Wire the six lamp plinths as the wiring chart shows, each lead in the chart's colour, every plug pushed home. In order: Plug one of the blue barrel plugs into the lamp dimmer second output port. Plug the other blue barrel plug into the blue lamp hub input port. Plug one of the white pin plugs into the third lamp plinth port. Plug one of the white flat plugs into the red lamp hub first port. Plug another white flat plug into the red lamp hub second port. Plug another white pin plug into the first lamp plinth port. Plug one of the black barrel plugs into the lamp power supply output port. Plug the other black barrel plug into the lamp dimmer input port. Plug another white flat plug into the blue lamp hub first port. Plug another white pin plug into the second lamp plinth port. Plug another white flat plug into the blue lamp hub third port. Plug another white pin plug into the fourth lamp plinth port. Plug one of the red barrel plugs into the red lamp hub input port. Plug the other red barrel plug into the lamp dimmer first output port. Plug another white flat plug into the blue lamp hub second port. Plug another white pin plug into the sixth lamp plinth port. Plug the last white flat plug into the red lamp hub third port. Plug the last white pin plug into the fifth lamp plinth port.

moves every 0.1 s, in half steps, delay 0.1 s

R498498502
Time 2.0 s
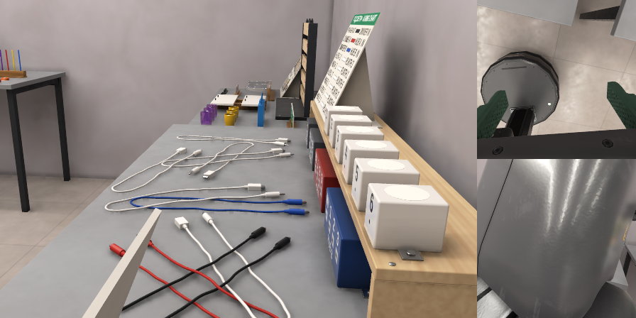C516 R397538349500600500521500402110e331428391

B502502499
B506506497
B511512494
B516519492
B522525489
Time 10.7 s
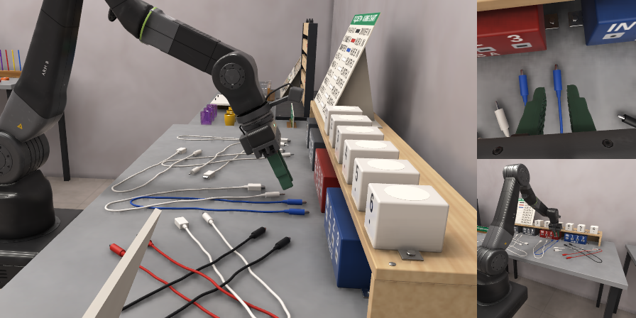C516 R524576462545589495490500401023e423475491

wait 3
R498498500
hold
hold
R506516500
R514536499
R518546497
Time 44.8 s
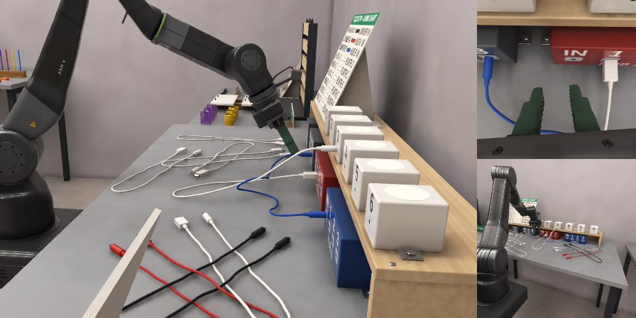C516 R532573521552585502506499400028e423475512

R478496617502478492500
R478496617502478492500
R478498619505478490500
R478498617505478490500
R478498611502480492500
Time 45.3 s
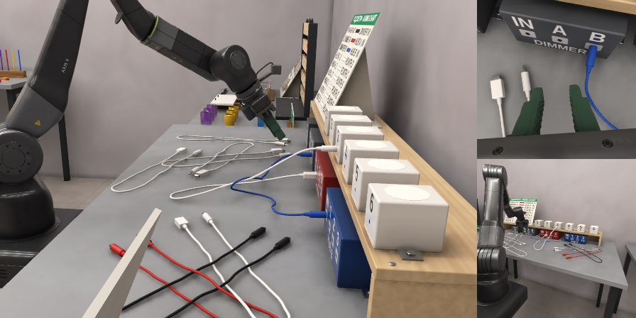C516 R526573555557580515527499404028e419475522

R479500599502482492500
R484508569504486494500
R492516538
R497512516502496498500
hold
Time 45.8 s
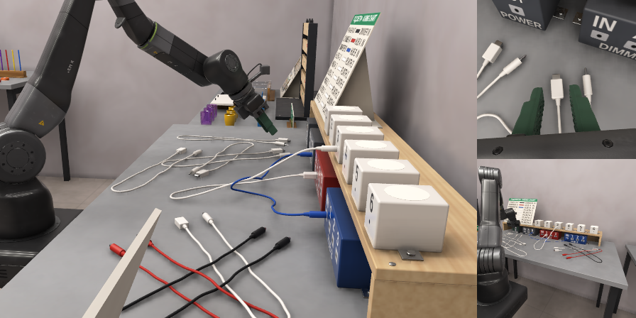C516 R523575572559578523536500407028e420478528

hold
hold
R506516500
R514536503500502500500
R518546503
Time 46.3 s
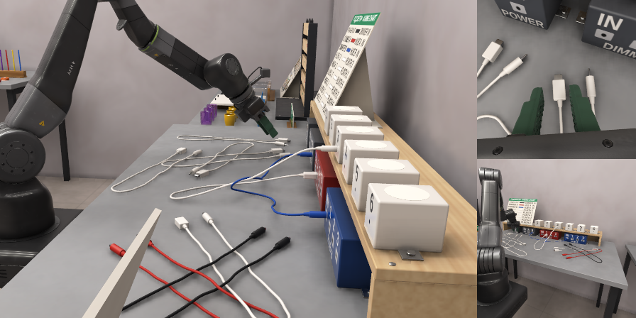C516 R525580572559578523536500407028e422480530

R516546503
R510538501
R502528498
R498512498
R498502498
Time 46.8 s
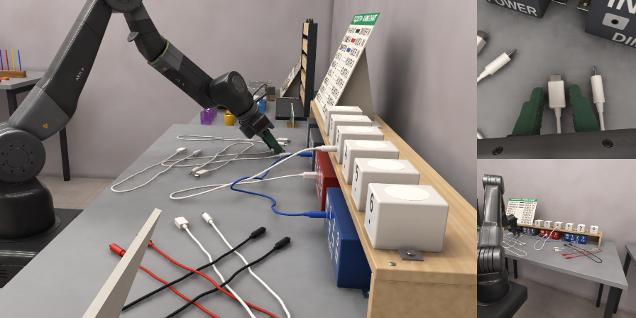C516 R528589573559578522536500407028e428484533

hold
hold
R498496498500500500482
hold
hold
hold
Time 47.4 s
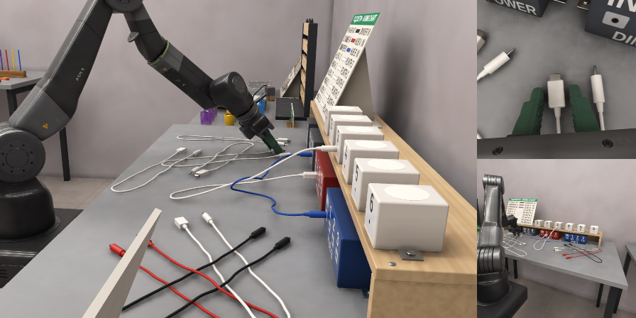C516 R528589573559578522536500407017e428484533

R498496500
R498480500
R496462500
R492458498
R492464498
